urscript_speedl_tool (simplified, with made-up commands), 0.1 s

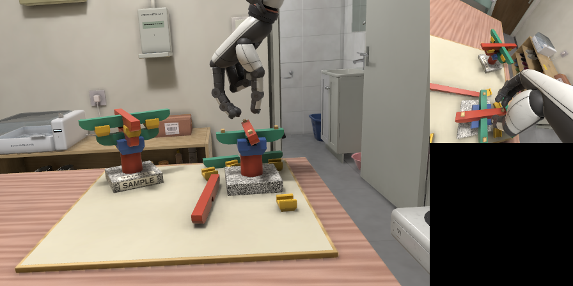R 57 138 838, 16 98 -10, -83 19 52, 33, tips 21 39 177, 34 93 178, 9 94 178, -14 57 93, -30 55 85. Base. Camera 324, -2 25 97, 100 6 0

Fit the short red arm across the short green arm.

speedl(in_tool([-0.015, 0.016, 0.002, 0.08, -0.20, -0.68]), a=5)
rq_move(193)
set_thumb([0.000, 0.000, 0.000])
set_index([0.000, 0.000, 0.000])
set_middle([0.000, 0.000, 0.000])
set_ring([0.000, 0.000, 0.000])
set_little([0.000, 0.000, 0.000])
set_base([0.000, 0.000, 0.00])
